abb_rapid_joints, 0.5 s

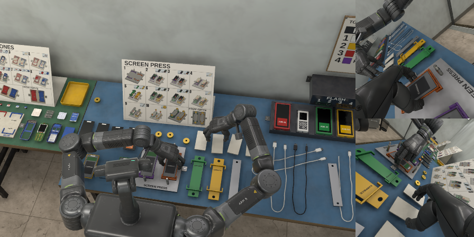R joints 89 45 -69 73 114 -86 -66, 549 -229 53, 0 2 -100, -6 100 2, 56, tips 15 12 124, 24 82 126, 6 82 125, -10 40 66, -21 39 60. L joints 85 26 -75 110 87 -64 -10, 401 -49 27, 3 -2 -100, 0 100 -2, 54, tips 15 -12 124, 24 -81 125, 6 -81 125, -10 -43 56, -22 -41 51. Torso joints 198. Base. Camera -438 -334 1635, 55 15 -82, 19 -98 -6
T_ROB_R: MoveAbsJ [88.7,45.5,-68.9,72.9,114.4,-86.3,-66.0], vmax, fine, tool0;
T_ROB_R: g_MoveTo 55.6;
T_ROB_R: Set_thumb [15.2,11.7,124.4];
T_ROB_R: Set_index [23.6,82.3,125.6];
T_ROB_R: Set_middle [6.0,82.2,125.4];
T_ROB_R: Set_ring [-9.9,40.0,65.9];
T_ROB_R: Set_little [-21.4,39.1,60.1];
T_ROB_L: MoveAbsJ [85.1,26.3,-75.0,110.3,86.5,-64.3,-9.6], vmax, fine, tool0;
T_ROB_L: g_MoveTo 54.0;
T_ROB_L: Set_thumb [15.1,-12.4,124.1];
T_ROB_L: Set_index [23.6,-81.5,125.3];
T_ROB_L: Set_middle [6.5,-81.3,125.3];
T_ROB_L: Set_ring [-10.0,-42.8,55.9];
T_ROB_L: Set_little [-21.9,-41.1,51.1];
Set_torso [198.5];
Set_base [0.0,0.0,0.0];

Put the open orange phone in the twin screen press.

T_ROB_R: g_MoveTo 56.0;
T_ROB_R: Set_thumb [15.2,10.9,124.4];
T_ROB_R: Set_index [23.6,81.9,125.6];
T_ROB_R: Set_middle [6.0,82.3,125.4];
T_ROB_R: Set_ring [-9.9,40.0,65.7];
T_ROB_R: Set_little [-21.1,39.1,60.2];
T_ROB_L: MoveAbsJ [85.4,26.1,-74.8,110.1,86.9,-64.6,-9.5], vmax, fine, tool0;
T_ROB_L: g_MoveTo 57.3;
T_ROB_L: Set_thumb [15.1,-10.0,124.2];
T_ROB_L: Set_index [23.6,-82.5,125.3];
T_ROB_L: Set_middle [6.5,-82.4,125.4];
T_ROB_L: Set_ring [-10.2,-43.1,55.8];
T_ROB_L: Set_little [-21.5,-41.1,51.0];
